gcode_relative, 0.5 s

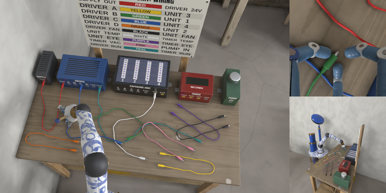R 574 283 9, 19 54 -82, 96 7 28, 28, tips 0 -22 132, 19 11 133, -20 12 132. Base. Camera 62 -194 1478, 41 5 -91, 12 -99 0

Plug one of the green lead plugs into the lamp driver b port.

G91 G1 X-11.4 Y-30.9 Z18.9 A-0.1 B-0.1 C0.0 S28.7
M100 (middle) 2.4 -1.1 0.4
